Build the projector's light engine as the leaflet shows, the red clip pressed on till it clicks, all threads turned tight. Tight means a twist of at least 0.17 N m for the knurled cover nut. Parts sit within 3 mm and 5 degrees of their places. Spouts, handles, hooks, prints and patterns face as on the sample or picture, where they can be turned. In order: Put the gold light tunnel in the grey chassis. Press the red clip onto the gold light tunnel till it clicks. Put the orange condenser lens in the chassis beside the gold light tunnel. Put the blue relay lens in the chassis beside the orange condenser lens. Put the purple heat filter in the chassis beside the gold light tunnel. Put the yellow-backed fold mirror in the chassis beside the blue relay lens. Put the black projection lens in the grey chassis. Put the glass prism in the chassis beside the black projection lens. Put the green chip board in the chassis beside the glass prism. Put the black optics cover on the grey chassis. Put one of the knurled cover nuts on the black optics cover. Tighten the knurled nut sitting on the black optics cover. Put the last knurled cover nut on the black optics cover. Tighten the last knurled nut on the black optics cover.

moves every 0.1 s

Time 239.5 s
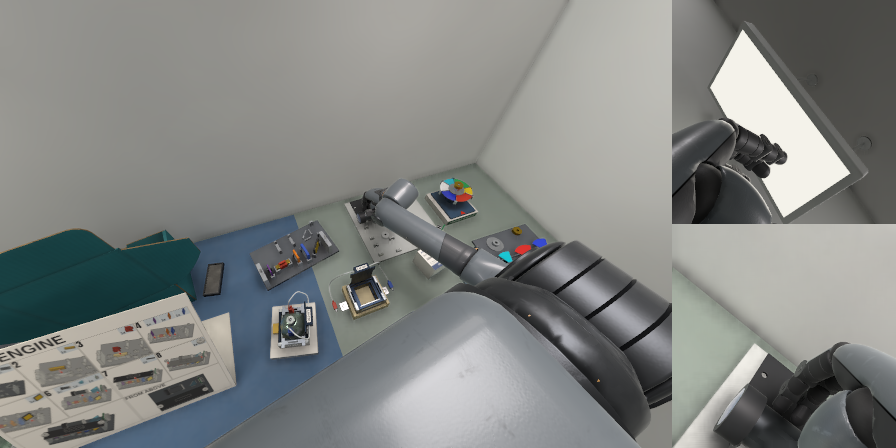C554 R531674387501600500464501593037t517522623i526575624m506575624r487540566e586609289 L398466263539424552587549506096t517513622i529394623m506393625r482393621e398601221 E470554

hold
Rm500503501r500500501
hold
Rt500502500i500498500m500498500
Rt500505500i500496500m500495500
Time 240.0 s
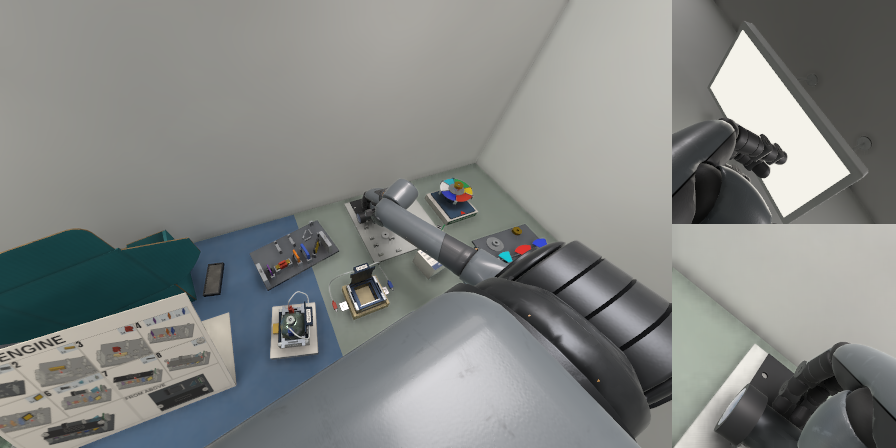C554 R531674387501600500464500593043t517517623i526576624m506577624r487540567e586609289 L398466263539424552587549506096t517513622i529394623m506393625r482393621e398601221 E470554

hold
Rt500504500i500496500m500495500
Rt500504500i500496500m500495500
Ri500496500
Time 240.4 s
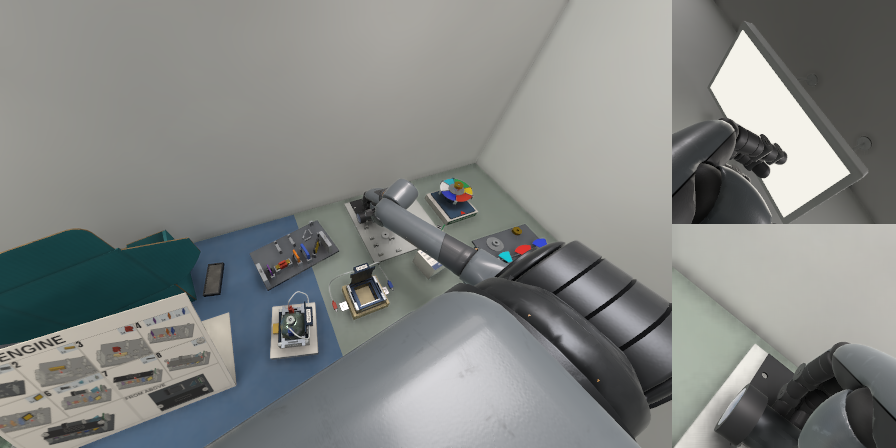C554 R531674387501600500464500593033t517522623i526571624m506571624r487540567e586609289 L398466263539424552587549506096t517513622i529394623m506393625r482393621e398601221 E470554

Rt500503500i500496500m500495500
Rt500499500i500499500m500501500
Rt500506499i500498500m500497499r500500499
Rt501513497i500495499m500494498r500500497
Rt501519495i499492498m500491497
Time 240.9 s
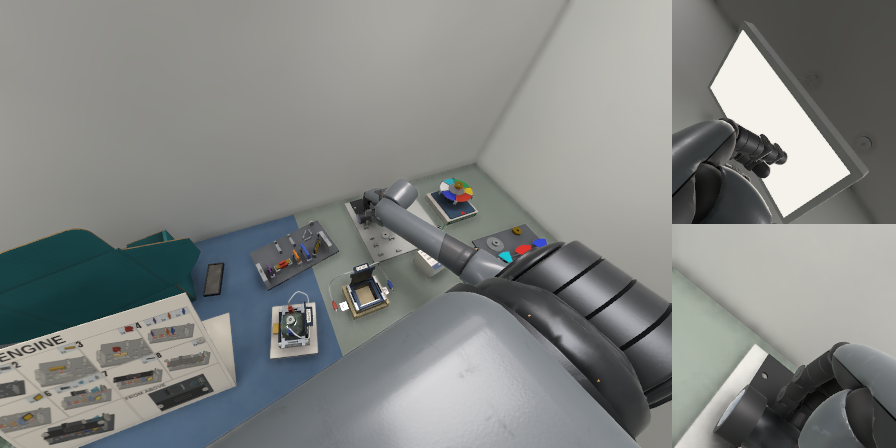C554 R531674387501600500464500593029t517524623i526569625m506569625r487540566e586609289 L398466263539424552587549506096t517513622i529394623m506393625r482393621e398601221 E470554

Rt502517496r500500497
Rt502517496i499491498m500490497r500500497
Rr500500497
Rr500500497
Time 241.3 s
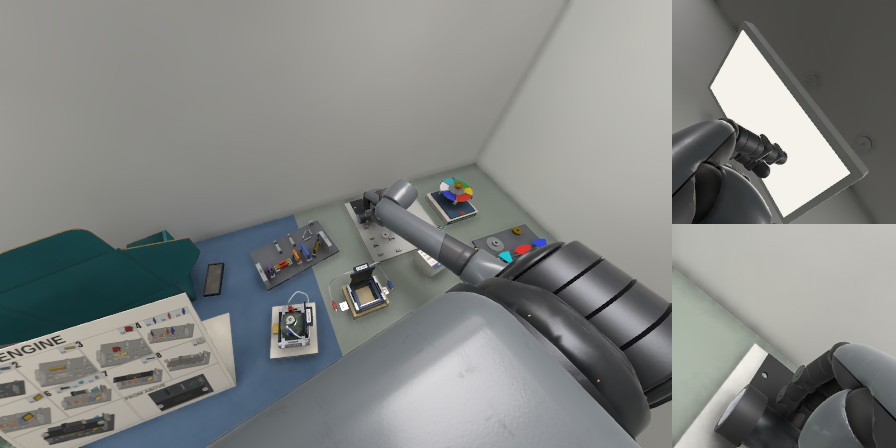C554 R531674387501600500464500593028t517525623i526569624m506569624r487540562e586609289 L398466263539424552587549506096t517513622i529394623m506393625r482393621e398601221 E470554

Rr500500497
hold
Rr500501498
hold
hold
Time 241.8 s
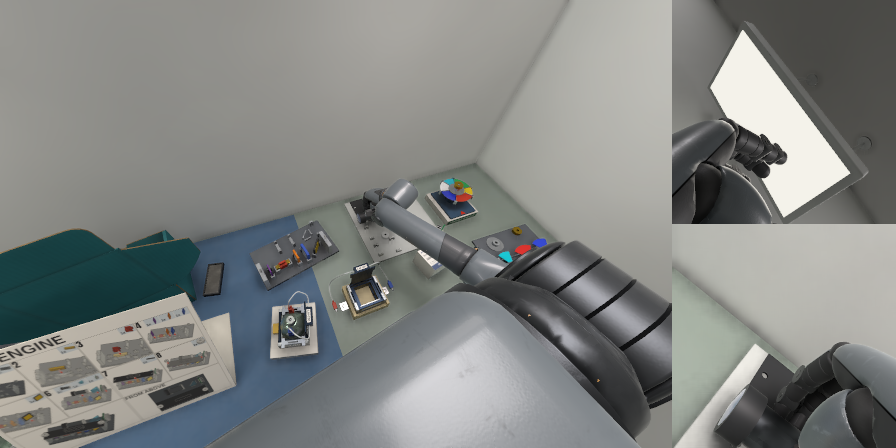C554 R531674387501600500464500593028t517525623i525569624m506568625r487541558e586609289 L398466263539424552587549506096t517513622i529394623m506393625r482393621e398601221 E470554

R501491500r500501499
R500481500
R499469500
R497461498500499500500
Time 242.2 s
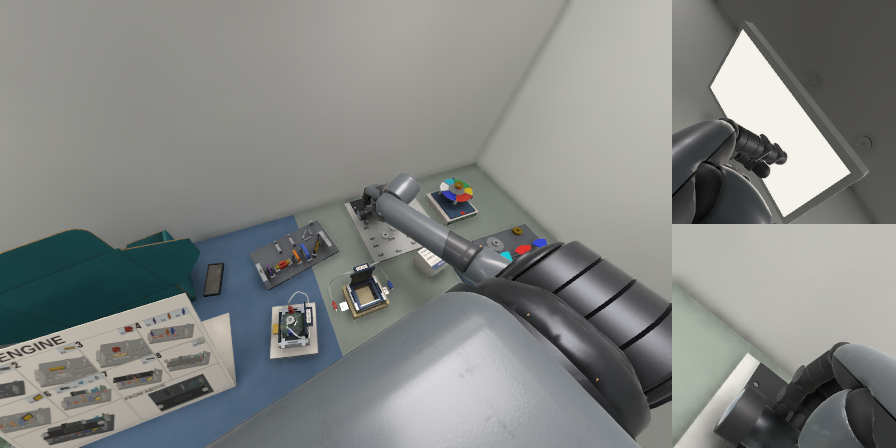C554 R531666386501600500464500593028t517525623i525569625m506568625r487542557e588607289 L398466263539424552587549506096t517513622i529394623m506393625r482393621e398601221 E470554

R484461493500498500500
R470467488500497500500
R459479484500497500500
R453491482500497500500
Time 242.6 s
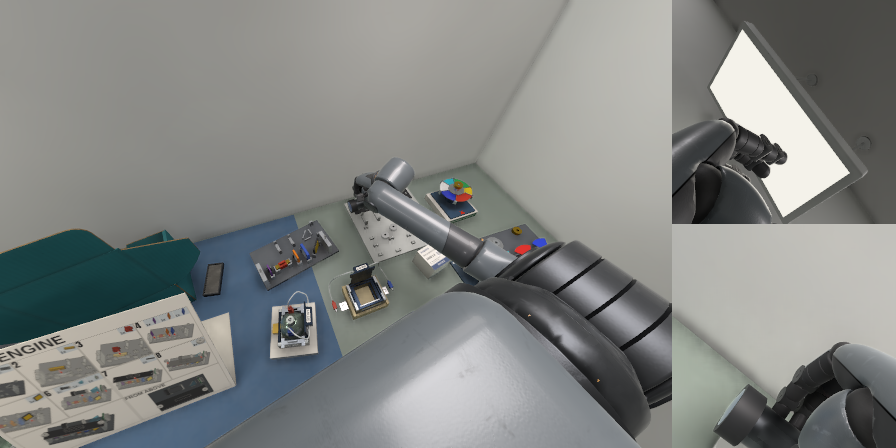C554 R520653382501600500460500592028t517525623i525569625m506568625r487542557e587607291 L398466263539424552587549506096t517513622i529394623m506393625r482393621e398601221 E470554

R451497481500496500500
R451499480500496500500
R451499480500496500500e478509508
R451499480500496501500
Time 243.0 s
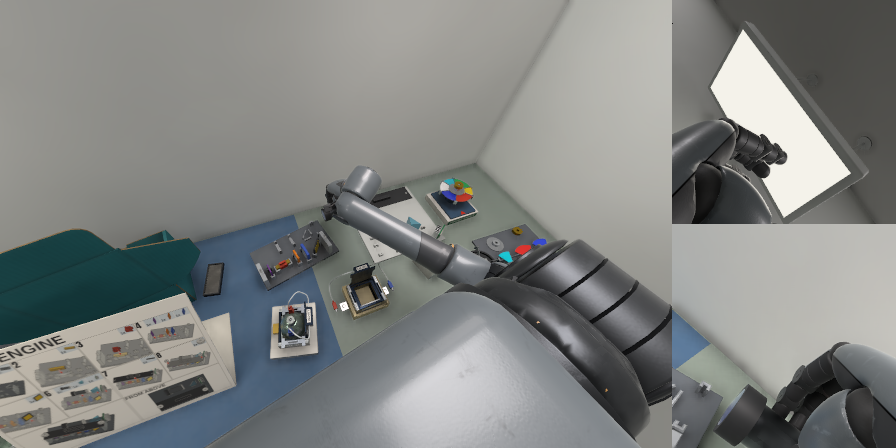C554 R499652373501600500455500589028t517525623i525569625m506568625r487542557e578612294 L398466263539424552587549506096t517513622i529394623m506393625r482393621e398601221 E470554

R452499481500497501500
R452499480500497500500
R451499480500496500500
R451500480500496501500
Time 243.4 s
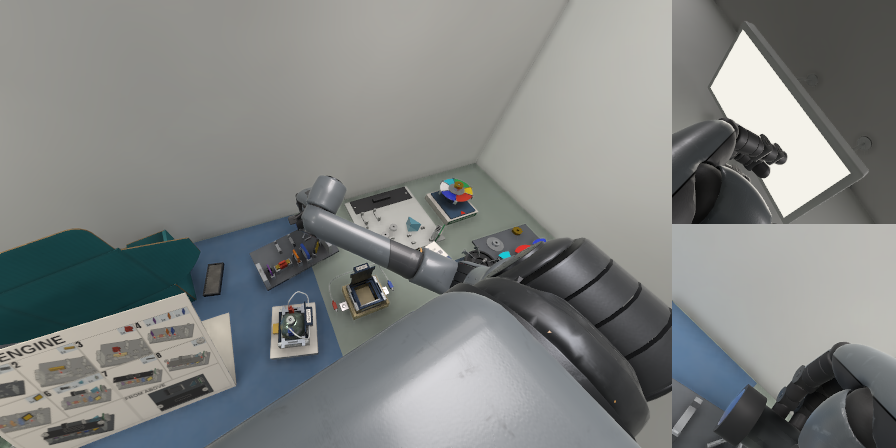C554 R478652364501600501450500587028t517525623i525569625m506568625r487542557e565615296 L398466263539424552587549506096t517513622i529394623m506393625r482393621e398601221 E470554

R453504481499497501500
R456510482500497500500
R470520487500497500500
R484527493500497501500
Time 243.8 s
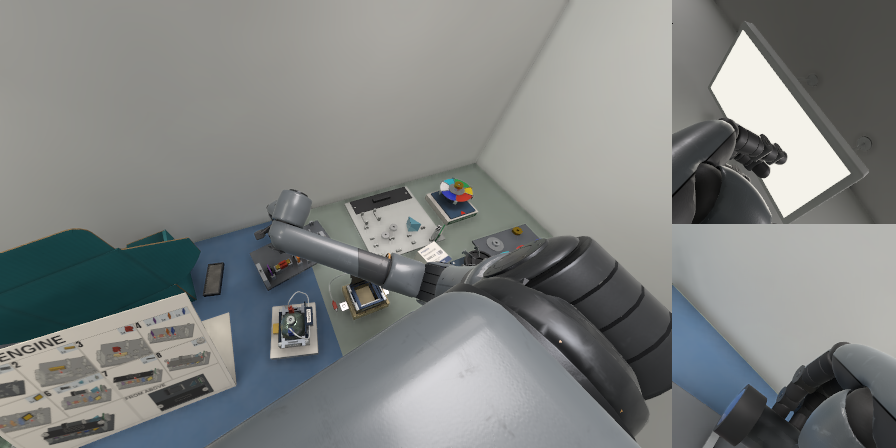C554 R460657357501600500446500584028t517525623i525569625m506568625r487542557e553617297 L398466263539424552587549506096t517513622i529394623m506393625r482393621e399601221 E470554

R495525498e498500499
R500517500
R502508501
hold
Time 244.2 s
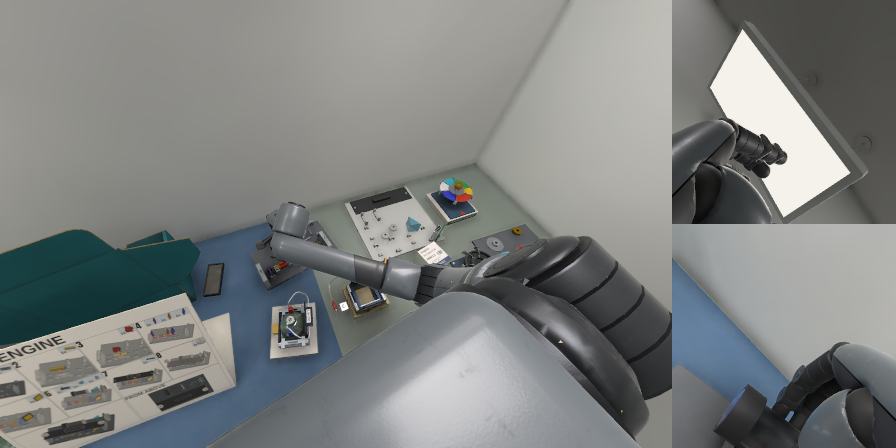C554 R458665356500600500445500584028t517525623i525569625m506568625r487542557e552618296 L398466263539424552587549506096t517513622i529394623m506393625r482393621e398601221 E470554

hold
hold
R500500500
R500501500
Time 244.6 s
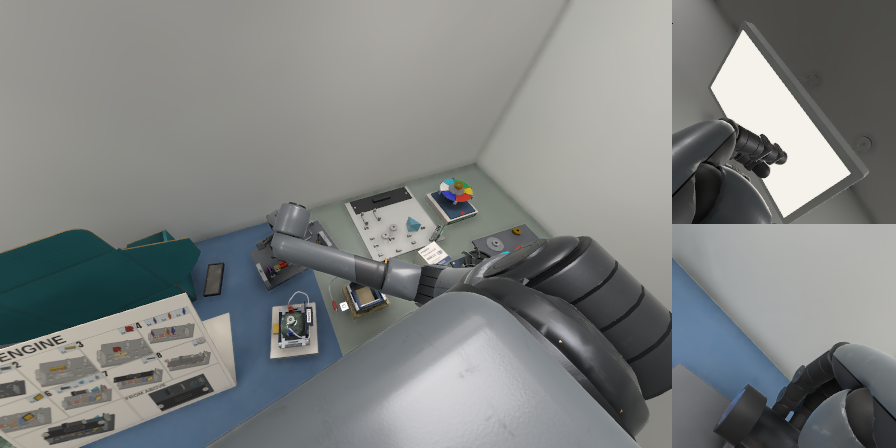C554 R458665356500600500445500584028t517525623i525569625m506568625r487542557e553618296 L398466263539424552587549506096t517513622i529394623m506393625r482393621e399601221 E470554

R500502500499499499500
R500502500
R500503501
R500504501500499500500
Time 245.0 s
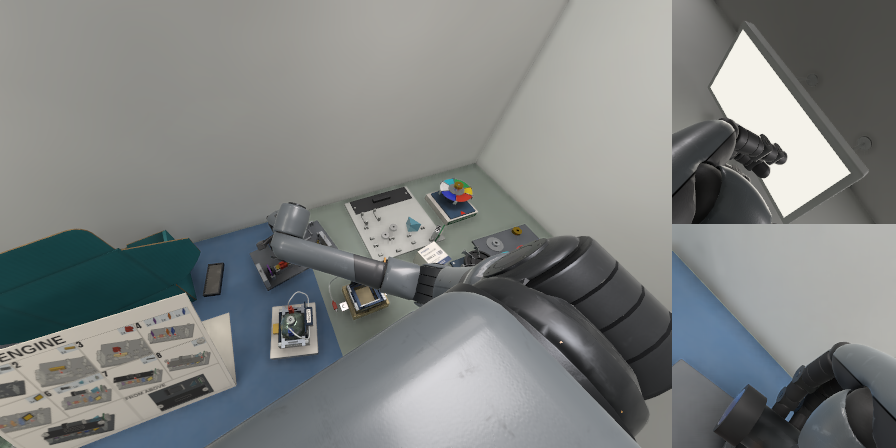C554 R458667357501600499445501583028t517525623i525569625m506568625r487542557e552618296 L398466263539424552587549506096t517513622i529394623m506393625r482393621e399601221 E470554

R500504500
R500504500
R500504499
R500504500
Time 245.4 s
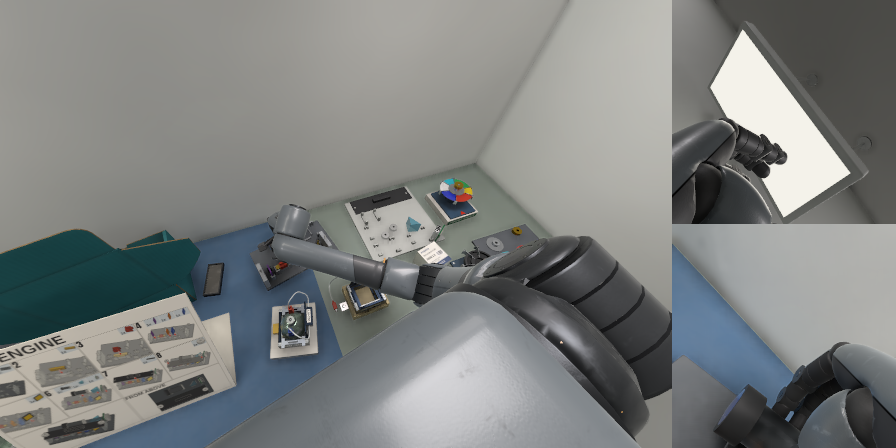C554 R458669357501600499444501583028t517525623i525569625m506568625r487542557e552618296 L398466263539424552587549506096t517513622i529394623m506393625r482393621e398601221 E470554

R500505500
R500504500
R500504499
R500504499
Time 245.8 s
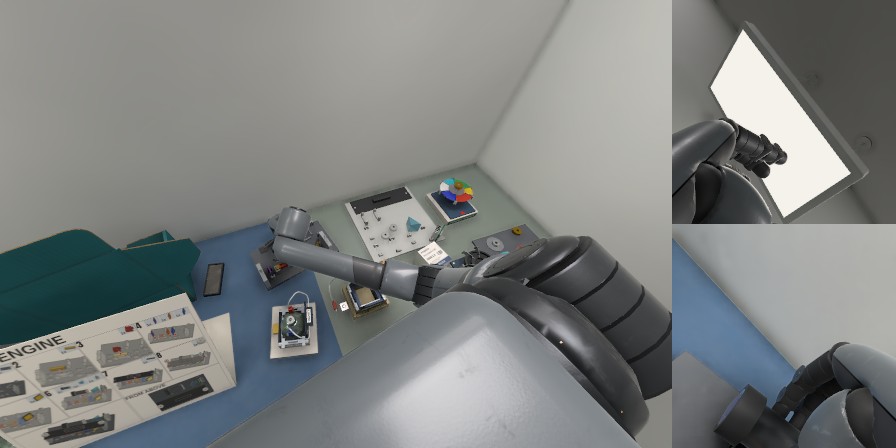C554 R458671357501600499444501583028t517525623i525569625m506568625r487542557e552618296 L398466263539424552587549506096t517513622i529394623m506393625r482393621e399601221 E470554

R500504500
R500504500
R500504500
R500505500
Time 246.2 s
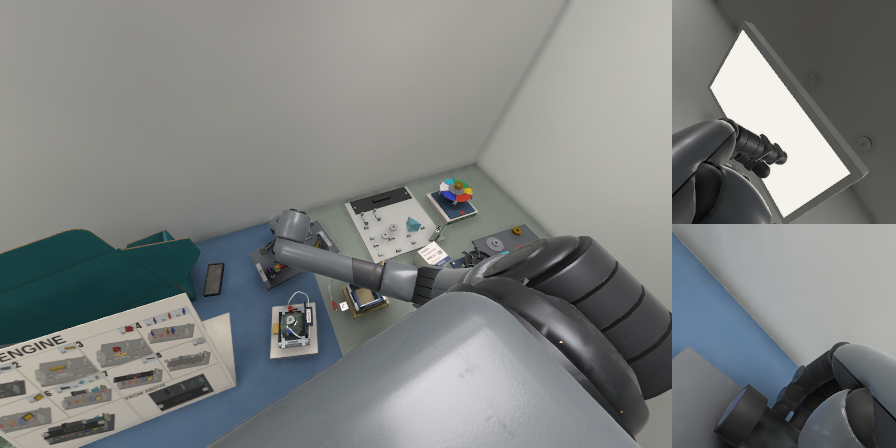C554 R458673357501600499444501583027t517524623i525568624m506568624r487542557e551618296 L398466263539424552587549506096t517513622i529394623m506393625r482393621e398601221 E470554

R501506500
R500500500
hold
Rt500517496r500501499
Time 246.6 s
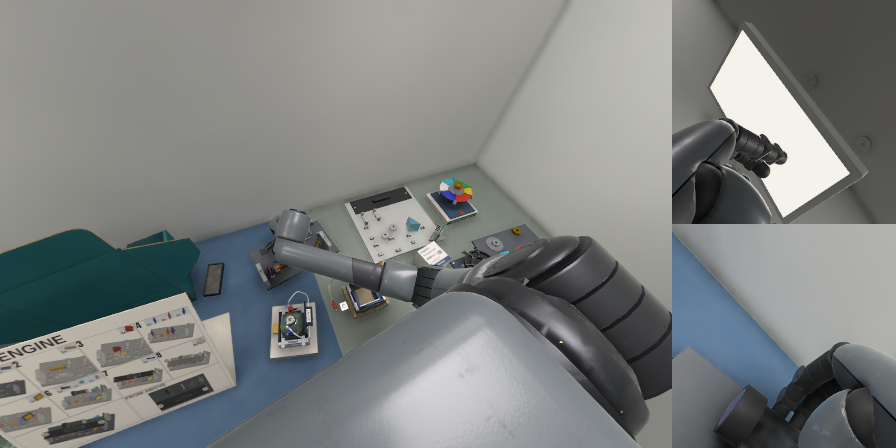C554 R458673357501600499444501583027t517524623i525568624m506568624r487542557e551618296 L398466263539424552587549506096t517513622i529394623m506393625r482393621e398601221 E470554

hold
hold
hold
Rt501514497i500494499m500494498
R501501500t500505499i500498499m500498499
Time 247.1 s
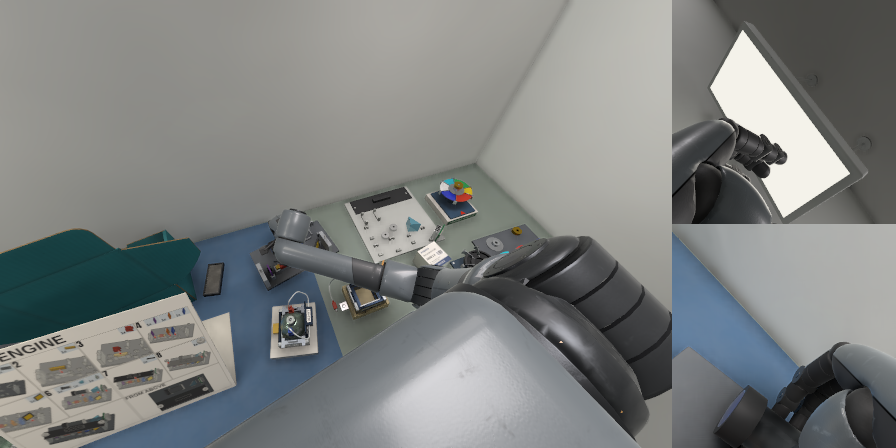C554 R458673357501600499444501583028t516524623i525568624m506568624r486543556e551618296 L398466263539424552587549506096t517513622i529394623m506393625r482393621e398601221 E470554

Rt500499500i500501500m500501500
Rt500499500i500501500m500501500
Rt500498500i500502500m500502500
Rt500498500i500503500m500502500
R500500500t500494500i501506500m500507500r500499502
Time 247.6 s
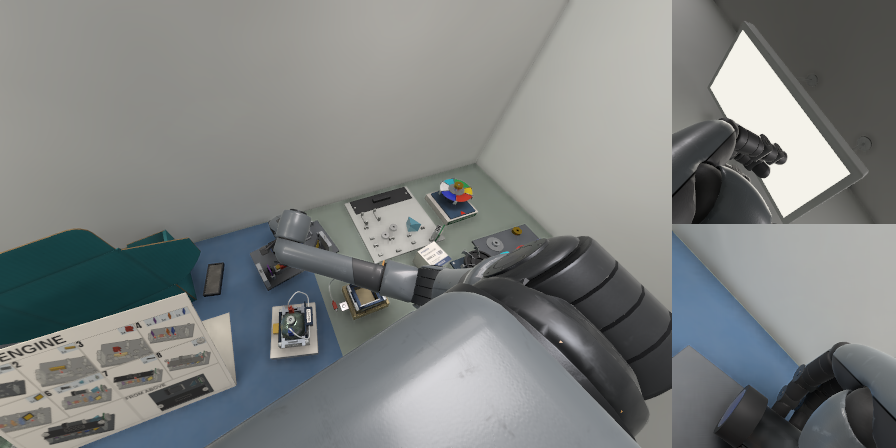C554 R458673357501600499444501583033t516521623i526571624m506570625r486543556e551618296 L398466263539424552587549506096t517513622i529394623m506393625r482393621e399601221 E470554

Ri501506500r500499505
Rr500499505
Rt501499500r500499505
Rr500499505
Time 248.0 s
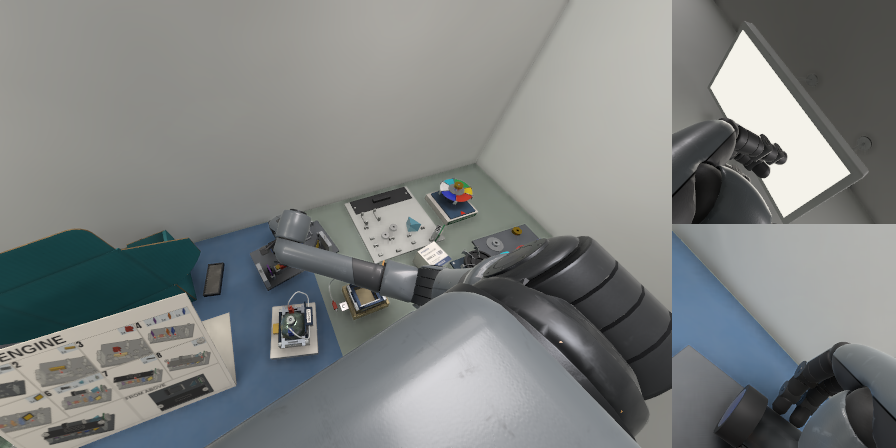C554 R458673357501600499444501583044t516516623i526576624m506577625r487542562e551618296 L398466263539424552587549506096t517513622i529394623m506393625r482393621e399601221 E470554

R500498500r500499505
R500496500
R500489500
R501480500
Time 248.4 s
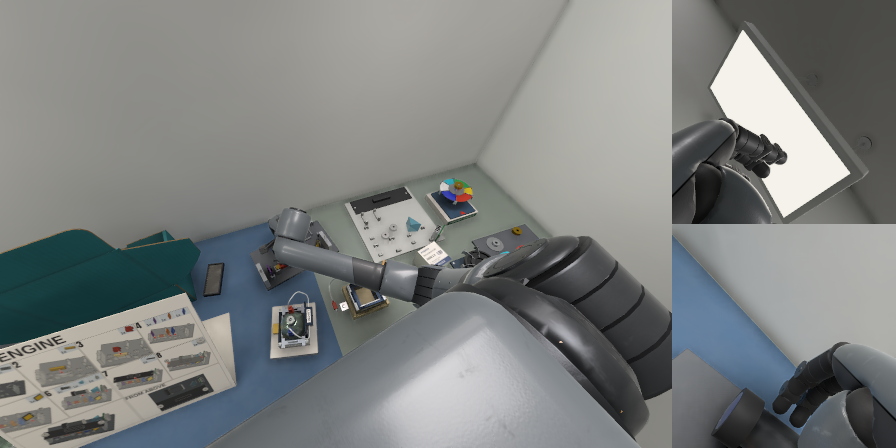C554 R458670357501600499444501583044t517517623i526577624m506577625r487541566e552618296 L398466263539424552587549506096t517513622i529394623m506393625r482393621e399601221 E470554

R503470500501501500500
R508464501501503501500
R523469503503509503500
R538479504504514505500
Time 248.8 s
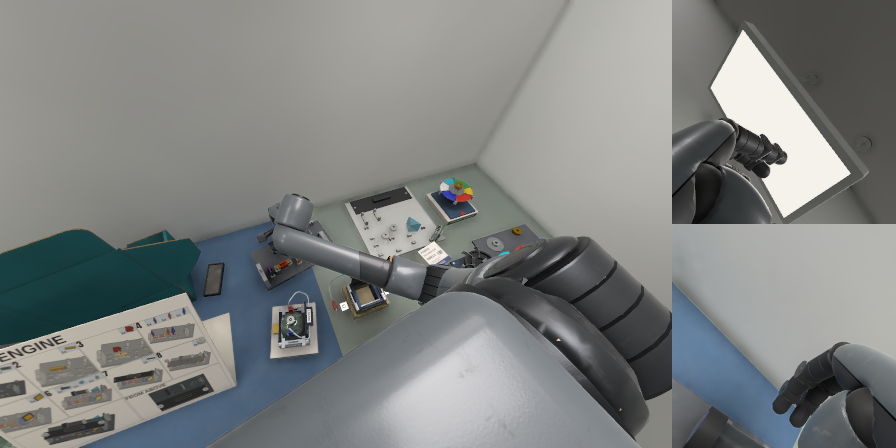C554 R463657358498600502449498586044t517517623i526577624m506577625r487541566e556618295 L398466263539424552587549506096t517513622i529394623m506393625r482393621e399601221 E470554

R547490505505517506500
R550497507506517506500
R550500507506517505500e529500472
R550501507505518504500e526498473
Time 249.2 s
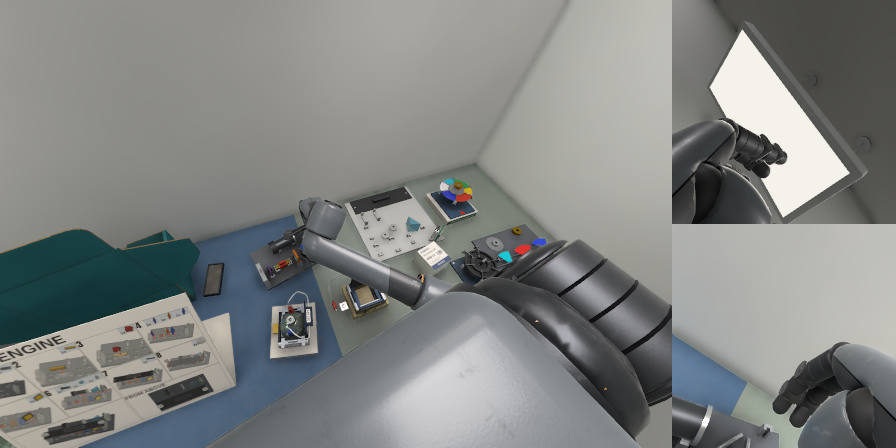C554 R483654361491599511473487595044t517517623i526577624m506577625r487541566e569619283 L398466263539424552587549506096t517513622i529394623m506393625r482393621e398601221 E470554

R551501507505518503500e521498473
R552501507504518502500e517498474
R552500507503519501500e514497477
R552500507502519500500
